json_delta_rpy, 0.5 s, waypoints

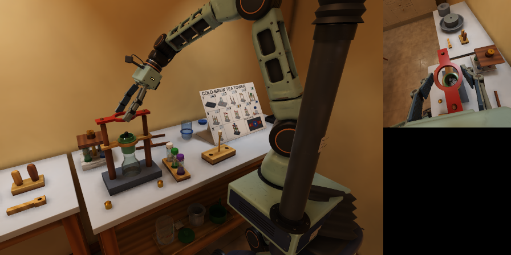R 465 338 1027, 1 64 -76, 100 -1 0, 81. Base. Camera -260 537 1278, 76 -51 -40, -56 -83 -1

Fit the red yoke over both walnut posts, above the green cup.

{"arm": {"position": {"x": 0.0, "y": 0.1, "z": -7.9}, "grip": 0.49}, "base": {"forward": 0.0, "left": 0.1, "turn_left": 0.0}}
